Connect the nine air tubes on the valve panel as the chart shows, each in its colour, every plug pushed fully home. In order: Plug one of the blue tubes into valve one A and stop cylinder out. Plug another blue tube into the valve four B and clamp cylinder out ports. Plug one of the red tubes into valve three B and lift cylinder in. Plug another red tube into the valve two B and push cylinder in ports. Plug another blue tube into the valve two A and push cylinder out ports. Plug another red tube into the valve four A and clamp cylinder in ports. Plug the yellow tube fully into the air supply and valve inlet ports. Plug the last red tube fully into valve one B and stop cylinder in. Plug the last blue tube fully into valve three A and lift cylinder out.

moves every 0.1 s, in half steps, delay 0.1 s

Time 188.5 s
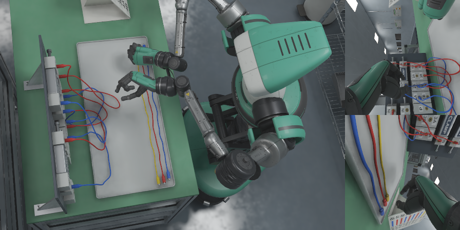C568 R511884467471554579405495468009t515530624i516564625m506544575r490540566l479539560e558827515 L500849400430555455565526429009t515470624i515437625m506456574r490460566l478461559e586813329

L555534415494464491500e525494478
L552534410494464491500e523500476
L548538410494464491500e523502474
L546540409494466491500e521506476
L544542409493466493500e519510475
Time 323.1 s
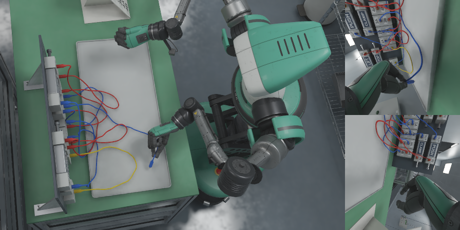C568 R496859468438553558431496428008t515531624i516564625m507544574r490540566l478539559e576833535 L531881359488553416599503488000t514460625i517449625m507455563r489458556l478458551e586817325

hold
hold
hold
L502512500
L504526503
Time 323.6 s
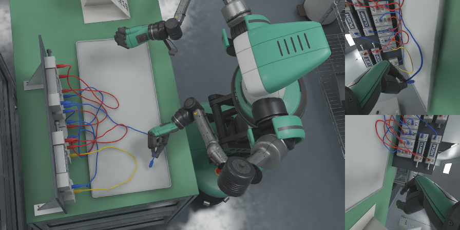C568 R495859468438553558431496428008t515531624i516564625m507544574r490540566l478539559e576833535 L531882359488553416599503488000t514460625i517449625m507455563r489458556l478458551e586817325

L504534511
L502534521
L501530527
L501528527
L500522522
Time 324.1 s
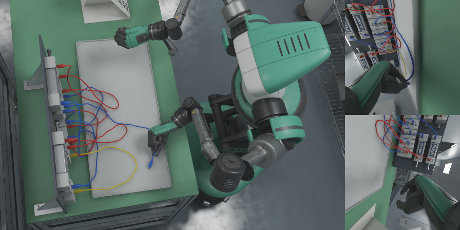C568 R495859468438553558431496428008t515531624i516564625m507544574r490540566l478539559e576833535 L531890363488553416599503488000t514460625i517449625m507455563r489458556l478458551e581821329

L500516518
L502508511
L501502504
L500500500
hold
hold
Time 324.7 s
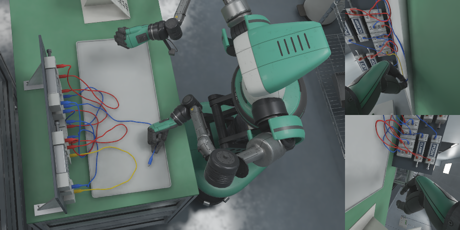C568 R495859468438553558431496428008t515531624i516564625m507544574r490540566l478539559e576833535 L531893366488553416599503488000t514460625i517449625m507455563r489458556l478458551e577823333

hold
hold
L498498500
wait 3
Lt502486495i502513495m500500501
Lt501495497i500503498m500501505r500500502l500501501
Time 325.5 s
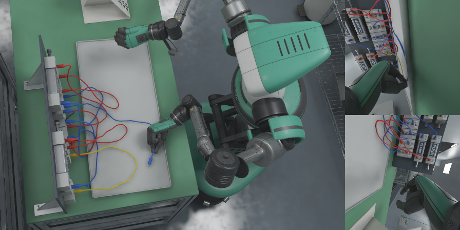C568 R495859468438553558431496428008t515531624i516564625m507544574r490540566l478539559e576833535 L531893366488553416599503488000t514460625i517449625m507455563r489458556l478458551e577823333

Lt501506499i499491500m500499507r501502507l501502504
Lt501510499i498487500m500501509r501502509l501502505
Lt501511500i498486500m500501507
Lt500506500i499493500m500500502r500501503
Lm500500501r500500501l500500502
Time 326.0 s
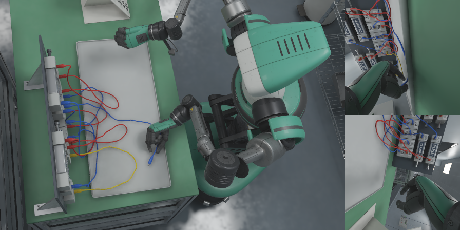C568 R495859468438553558431496428008t515531624i516564625m507544574r490540566l478539559e576833535 L531893366488553416599503488006t515468624i516438625m507456573r490460565l479460556e577823333

hold
Li500501500l500500502
hold
L500498500
L500494498l500501501
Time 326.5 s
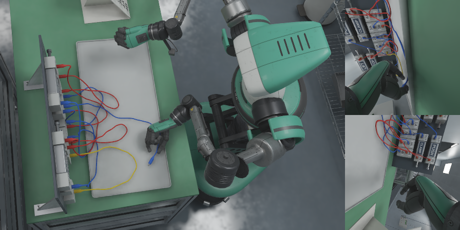C568 R495859468438553558431496428008t515531624i516564625m507544574r490540566l478539559e576833535 L531893366488553416599503488008t515470624i515437625m507456574r491460566l479460558e577823333

L500484498
L502472500e511482498
L499462494e518476491
L496458481e527478477
L494466468500508502500e538480461
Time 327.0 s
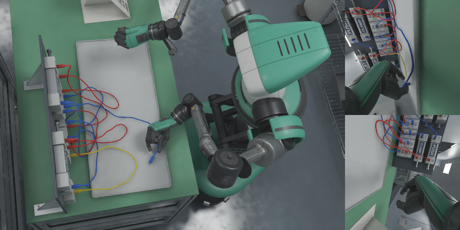C568 R495859468438553558431496428008t515531624i516564625m507544574r490540566l478539559e576833535 L531888366488553416599503488008t515470624i515437625m507456574r491460566l478461559e580820332

L495484462500522502500
L498496471500526500500
hold
L500500498
hold
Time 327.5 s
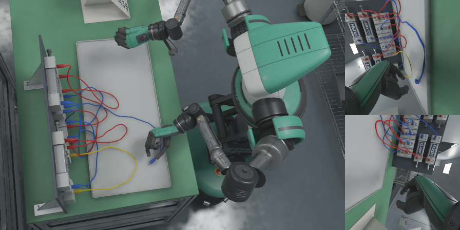C568 R496858467438553558431496428008t515531624i516564625m507544574r490540566l478539559e576833535 L529884359477553419597504475008t515470624i515437625m507456574r491460566l478461559e589818321

hold
hold
hold
B498503500
B494511500
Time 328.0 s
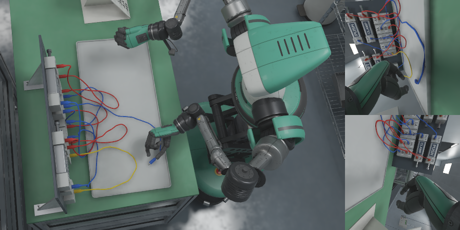C568 R495859467438553558431496428008t515531624i516564625m507544574r490540566l478539559e576833535 L529884359477553418597504475008t515470624i515437625m507456574r491460566l478461559e589818321

B489521499
B486525499
B488521500
hold
hold
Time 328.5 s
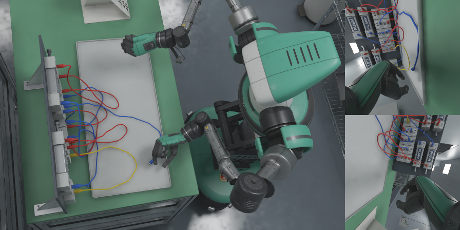C568 R503858458437552558431496428008t515531624i516564625m507544574r490540566l478539559e583833527 L537884350477553419597504475008t515470624i515437625m507456574r491460566l478461559e596818313

hold
hold
hold
hold
hold
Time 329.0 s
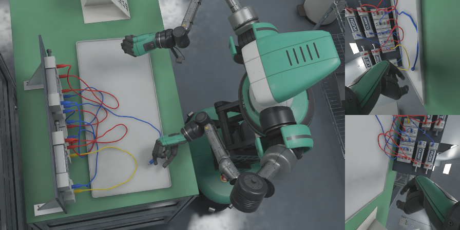C568 R502859459438553558430496428008t515531624i516564625m507544574r490540566l478539559e583833526 L536884351477553418597504475008t515470624i515437625m507456574r491460566l478461559e596818313

hold
L496498509505512497500
L495498515509524496500
L497496518511530496500
L496498520511530496500
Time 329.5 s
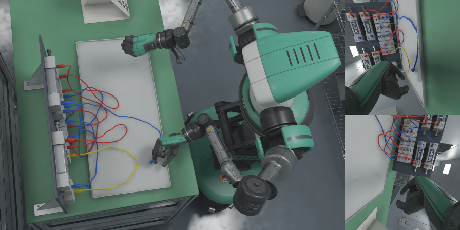C568 R502859459438553558430496428008t515531624i516564625m507544574r490540566l478539559e583833526 L535884352471556422594503467008t515470624i515437625m507456574r491460566l478461559e599818310

L492498521511530494500
L492498521509530494500
L493498517509528496500e534504474
L495498515509524496500e529506477
L496498509507516497500e520508483
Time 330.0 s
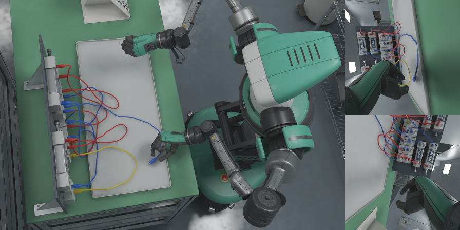C568 R502859459438553558430496428008t515531624i516564625m507544574r490540566l478539559e583833526 L533884358455564438582503443008t515470624i515437625m507456574r491460566l478461559e607820302

hold
hold
hold
L502498500
hold
L500500500502502500500
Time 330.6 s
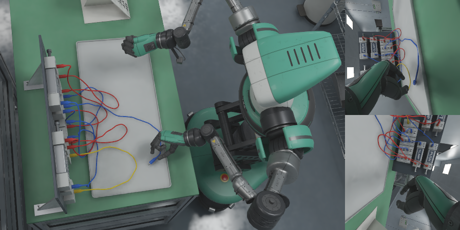C568 R502859459438553558430496428008t515531624i516564625m507544574r490540566l478539559e583833526 L532884360452566443578503438008t515470624i515437625m507456574r491460566l478461559e609821300

L501500496505510495500e521524478
L504500491508520491500
L504500489510524492500
L506500491509522494500
L503500494505512495500
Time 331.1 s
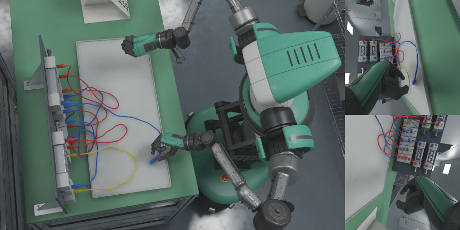C568 R502859459438553558430496428008t515531624i516564625m507544574r490540566l478539559e583833526 L533884359448571452571503429008t515470624i515437625m507456574r491460566l478461559e617826294

hold
hold
hold
hold
hold
hold
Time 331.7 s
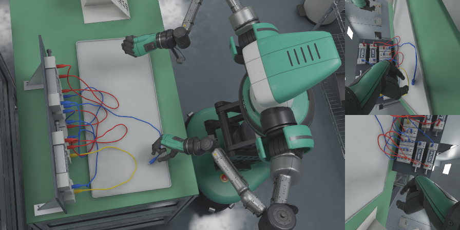C568 R503859459438553558430496428008t515531624i516564625m507544574r490540566l478539559e583833526 L533884358448573456567503426008t515470624i515437625m507456574r491460566l478461559e620828293

L500512500
L502524500
L502528500e493522495
L500524500e493524495
L500520500e495520495
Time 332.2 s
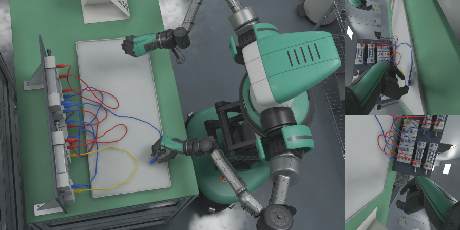C568 R503859459438553558430496428008t515531624i516564625m507544574r490540566l478539559e583833526 L533889358448573456567503426008t515470624i515437625m507456574r491460566l478461559e619830292

L500514500e497518495
L500510500
hold
hold
hold
L496506497
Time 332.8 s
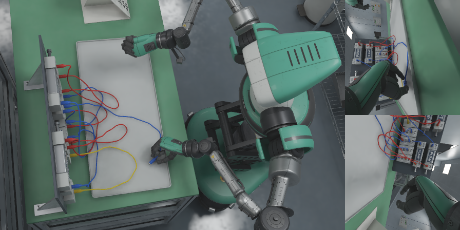C568 R502859459438553558430496428008t515531624i516564625m507544574r490540566l478539559e583833526 L533892358448573456567503426008t515470624i515437625m507456574r491460566l478461559e618834292

L493512493
L493514495
L496510497
Lt501500501
Lt502498500i500502500
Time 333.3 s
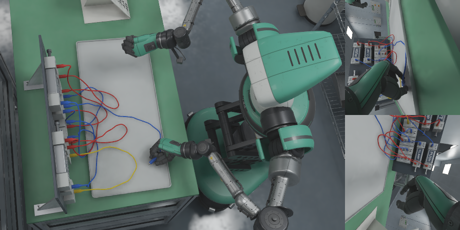C568 R503858459438553558430496428008t515531624i516564625m507544574r490540566l478539559e583833526 L532894357447573456567503426008t513470624i515437625m507456574r491460566l478461559e617835292

L500506500t502493498i501507498m500500498r500500498l501499498
Lt503488497i502511497m500500497r500500497
Lt502492498i501508498m500500497l501500497
L506502499m500500497r500500497l500500498
L510498500t501499500i501504499m500500497r500500497l500500498
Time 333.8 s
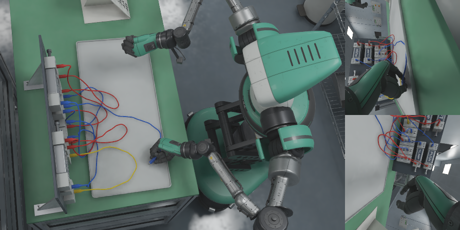C568 R503859459438553558430496428008t515531624i516564625m507544574r490540566l478539559e583833526 L532894357447573456567504426000t514464623i516440624m507456571r491460563l479461557e617835292

L510494502t501500500i501503499m500500497l500500498
Lt500501501i500501500m500500497r499499498l500500498
L500494500t500504501i499497501l500499499
Lm499500502r500499501l500500501
L500498500m499500504r500500503l500500503
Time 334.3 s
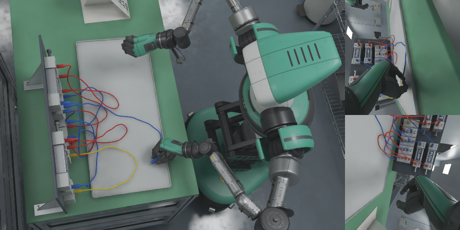C568 R503859459438553558430496428008t515531624i516564625m507544574r490540566l478539559e583833526 L533893357448573456567503426004t515467624i516440625m507456567r490459560l479460554e618835291

Lt500502500i499498500
Li500498500m500500502r500500502
Lm500500502r500500502l500500502
Lm500500502r500500502
Lm500500502r500500502
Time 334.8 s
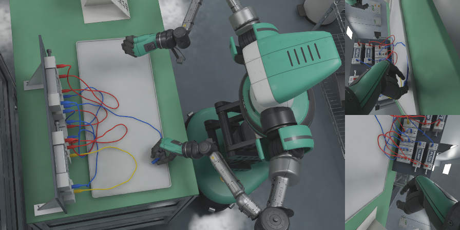C568 R503859459438553558430496428008t515531624i516564625m507544574r490540566l478539559e583833526 L533893357448573456567503426008t515469624i516437625m506457571r490459564l478460558e618835291

Lm500500502r500501502l501501501
Lt500496500i500504500m500500502l501501501
Lr500500501
Li500505500
Lt500497500i500505500
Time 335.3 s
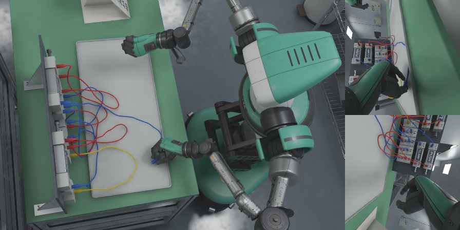C568 R503859459438553558430496428008t515531624i516564625m507544574r490540566l478539559e583833526 L533893357448573456567503426003t515466624i516440625m506457574r490460566l479461559e618835291

L502496500t500497500i500505500
L502494500t500499500
L502488500t501497499i501504498m500500499r500500499
L504482503t501493498i501508497m500500497r500500497l500500498
L504474501t501489496i502510496l501500497
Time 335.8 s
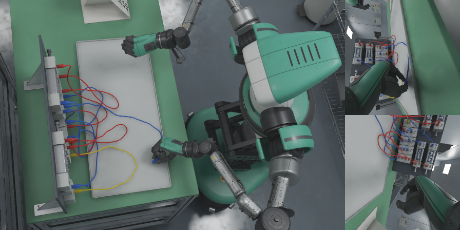C568 R502859459438553558430496428008t515531624i516564625m507544574r490540566l478539559e583833526 L533891358448573456567503426001t515466624i516443625m506457574r490460566l479461559e618835291

L502468500m500500497r500500497
L498472500t501489496i502510496m500500497r500500497l501499497
Lm500500497r500500497
Lm500500497r500500497l500500498
Lm500500497r500500497l500500498
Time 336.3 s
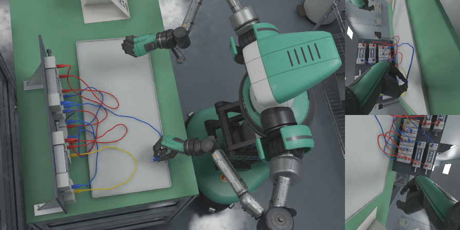C568 R503859459438553558430496428008t515531624i516564625m507544574r490540566l478539559e583833526 L533886358448573456567503426000t515464623i517444625m506456568r490460560l479460555e620833291

hold
L502500498498492502500t501490497m500500497r500499497l500499498
L503500496493478503500
L501500496491470504500m500500497
L498500498491466504500t501489496i501511496m500499498r499499499l500499499e447474531
L499502496491466504500
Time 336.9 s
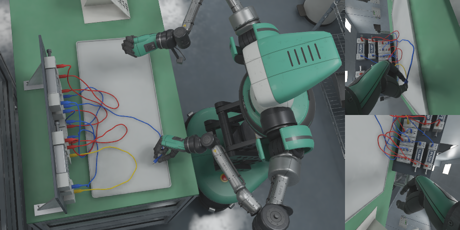C568 R503858459438553558430496428008t515531624i516564625m507544574r490540566l478539559e583833526 L534886357453571447576502435000t515464624i517444625m506456564r491459557l479460552e615831294

L499502494489466504500m500499499r499499499
L499502494489468504500t501491498i502510497r500498499
L497502495491468504500t501489497i502511496e448482547
L495502493491466504500t501492498i501509497
L493502493489466504500t500496499i500504499
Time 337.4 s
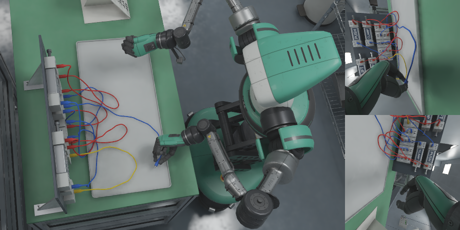C568 R503859459438553558430496428008t515531624i516564625m507544574r490540566l478539559e583833526 L534886354469564430592501460000t515462623i517447624m506455563r490457556l478459551e601826304

L494504491489468504500t500497499i500503499
L492506490491470504500t500502502i500498502m500502512r500503510l501502508
Lt500500502i500500502
L498500500t500498501i500502501
Lt500495500l500500502
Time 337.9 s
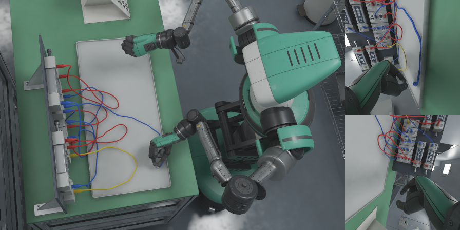C568 R502859459438553558430496428008t515531624i516564625m507544574r490540566l478539559e583833526 L533887352487558419599502485000t515461624i517447626m507457572r490460563l479461557e591826313

L500504498498496500500t500498500i500501500r500500501
L495518495496486501500t500502500i499496500
L491528492493480503500t500508500i498489501
L490530490493478505500t500509499i498489500
L491522492495482503500i499493499
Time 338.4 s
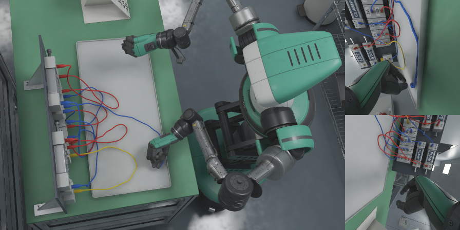C568 R503859459438553558430496428008t515531624i516564625m507544574r490540566l478539559e583833526 L532890351493555417600502493000t515462625i516444626m506457574r490460566l479461559e587828317

L497512495498490502500
L500502498t502503500
L500498498i500499500
L500492500t504502501
L500484500t504501501
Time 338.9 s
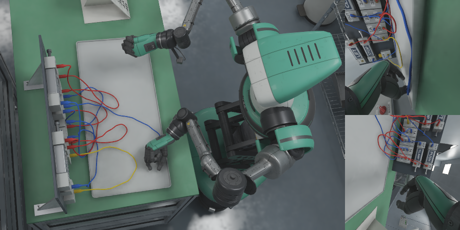C568 R503858459438553558430496428008t515531624i516564625m507544574r490540566l478539559e583833526 L531892349500553415600504502007t513470624i515438625m506457575r490460566l479461559e584830320

L500474500
L502466500t501499500
L502464500t499499500e511478498
L500472500
L500482500
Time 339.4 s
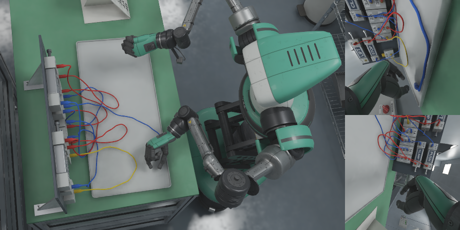C568 R503858459438553558430496428008t515531624i516564625m507544574r490540566l478539559e583833526 L531886349499553415600504502008t516470625i515437625m506457575r490460566l479461559e586827319

hold
hold
hold
L507500503504514499500
L515500507509528496500
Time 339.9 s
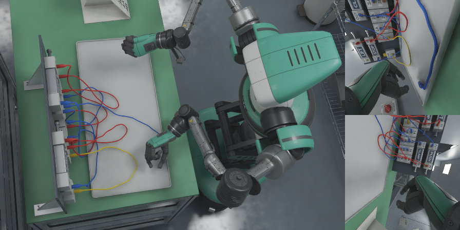C568 R502859459438553558430496428008t515531624i516564625m507544574r490540566l478539559e583833526 L531884350499554416600504501008t516470625i515437625m506457575r490460566l479461559e587826318

L521500508511534496500
L520500510513534496500
L520502510513534496500
L518502510513534496500e552504453
L519502508513534496500e556510454
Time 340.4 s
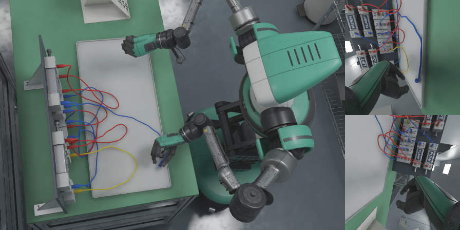C568 R502859459438553558430496428008t515531624i516564625m507544574r490540566l478539559e583833526 L535885353476562426596502471008t516470625i515437625m506457575r490460566l479461559e597826307

L519502508513534496500e560514453
L519502506513534496500
L517502507511530496500
L511502504507520497500
hold
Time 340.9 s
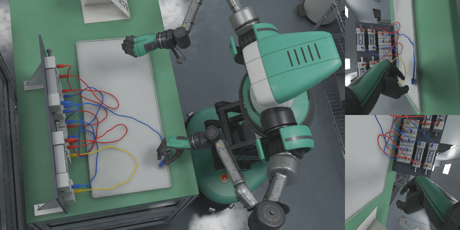C568 R503858459438553558430496428008t515531624i516564625m507544574r490540566l478539559e583833526 L539886355459570442583503445008t516470625i515437625m506457575r490460566l479461559e612830295

L500500500
hold
hold
hold
L498510500
L496522497502500500500
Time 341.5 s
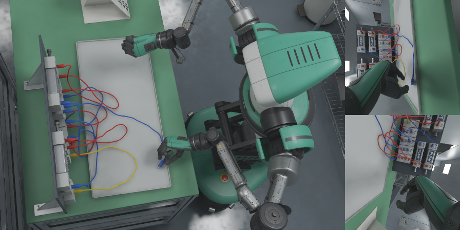C568 R503859459438553558430496428008t515531624i516564625m507544574r490540566l478539559e583833526 L539886355458571443582504443008t516470625i515437625m506457575r490460566l479461559e614831294

L496526497
L500524500
L502518500
L502514500
L500508498
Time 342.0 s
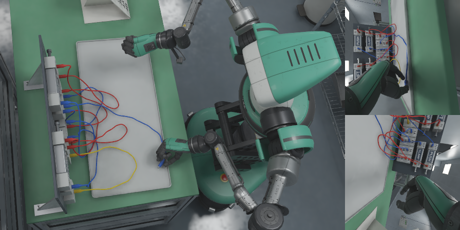C568 R503859459438553558430496428008t515531624i516564625m507544574r490540566l478539559e583833526 L539892355458571444582504443008t516470625i515437625m506457575r490460566l479461559e613834294

L500504500
hold
L502502500
hold
hold
Lt501501500
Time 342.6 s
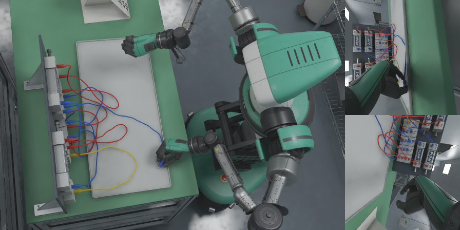C568 R503859459438553558430496428008t515531624i516564625m507544574r490540566l478539559e583833526 L539893355458571444582504443007t514469624i515437625m506457575r490460566l479461559e612834294

hold
Lt501497500i500502500
Lt501495500i500504500
hold
Lt501495500i501504500
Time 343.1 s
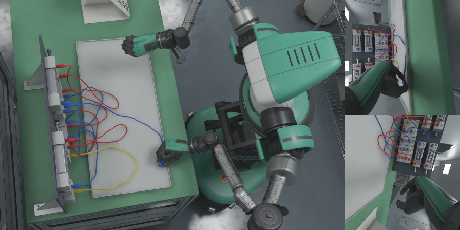C568 R503859459438553558430496428008t515531624i516564625m507544574r490540566l478539559e583833526 L539893355458571444582504443003t514466624i516440625m506457575r490460566l479461559e612834294

Lt501500500i500501500
Lt501495498i501505498m500500499r500500499
Lt501491497i501510497m500500497r500500497l500500497
Lt501487496i502512496
Lt501488496i502511496m500500497r500500497l501500497
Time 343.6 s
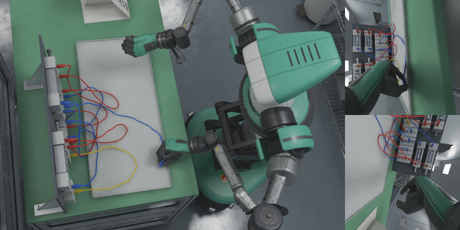C568 R503859459438553558430496428008t515531624i516564625m507544574r490540566l478539559e583833526 L539893355458571444582504443000t515464624i516442625m507457573r490460564l479461558e612834294

Lt501487496i502511496m500500497r500500497l501499498
L500500498t502488496m500500497r500500497l501499498
Lm500500497r500500497l500500498
Lm500500497r500500497l500500498
L500496500
